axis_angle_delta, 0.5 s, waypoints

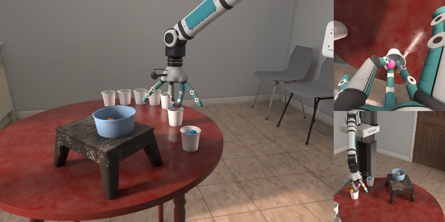R 580 479 100, -8 4 -100, 89 -46 -9, 26, tips 0 -10 147, 112 -36 129, 14 21 155, -13 24 156, -111 -36 130. Camera -364 678 427, 92 -17 -35, -18 -98 -1

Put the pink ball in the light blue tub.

position: -1.5 1.3 12.5; rotation: -0.32 -0.54 -0.78 2.5; gripper: 2.4; thumb: 0.0 0.0 -0.1; index: 0.0 0.0 0.0; middle: 0.0 -0.1 0.0; ring: 0.1 -0.2 0.0; little: -0.1 0.0 0.0
